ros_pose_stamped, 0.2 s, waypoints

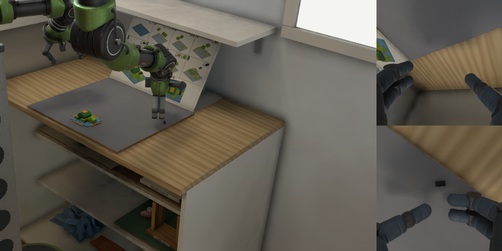R 495 -99 35, 3 0 -100, -76 -65 -2, 20, tips 0 -19 128, 12 19 130, -12 19 130. L 402 250 161, 45 21 -87, -76 60 -25, 74, tips 0 46 145, 12 -45 147, -12 -45 146. Base. Camera -642 -1063 779, 71 53 -46, 62 -78 8
right_pose: {position: {x: 0.4955, y: -0.0995, z: 0.0354}, orientation: {x: -0.908, y: 0.420, z: -0.011, w: 0.007}}
right_gripper: {position: 0.0200}
right_thumb: {thumb_x: 0.0000, thumb_y: -0.0185, thumb_z: 0.1280}
right_index: {index_x: 0.0115, index_y: 0.0186, index_z: 0.1299}
right_middle: {middle_x: -0.0115, middle_y: 0.0186, middle_z: 0.1299}
left_pose: {position: {x: 0.4024, y: 0.2497, z: 0.1612}, orientation: {x: -0.447, y: 0.856, z: -0.011, w: 0.258}}
left_gripper: {position: 0.0742}
left_thumb: {thumb_x: 0.0000, thumb_y: 0.0463, thumb_z: 0.1453}
left_index: {index_x: 0.0115, index_y: -0.0451, index_z: 0.1466}
left_middle: {middle_x: -0.0115, middle_y: -0.0450, middle_z: 0.1462}
base: {forward: 0.0000, left: 0.0000, turn_left: 0.000}

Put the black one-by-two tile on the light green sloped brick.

right_pose: {position: {x: 0.5078, y: -0.1110, z: 0.0296}, orientation: {x: -0.896, y: 0.443, z: 0.007, w: -0.016}}
right_gripper: {position: 0.0138}
right_thumb: {thumb_x: 0.0000, thumb_y: -0.0175, thumb_z: 0.1280}
right_index: {index_x: 0.0115, index_y: 0.0176, index_z: 0.1299}
right_middle: {middle_x: -0.0115, middle_y: 0.0176, middle_z: 0.1299}
left_pose: {position: {x: 0.4021, y: 0.2497, z: 0.1612}, orientation: {x: -0.447, y: 0.856, z: -0.011, w: 0.258}}
left_gripper: {position: 0.0743}
left_thumb: {thumb_x: 0.0000, thumb_y: 0.0463, thumb_z: 0.1451}
left_index: {index_x: 0.0115, index_y: -0.0454, index_z: 0.1466}
left_middle: {middle_x: -0.0115, middle_y: -0.0453, middle_z: 0.1463}
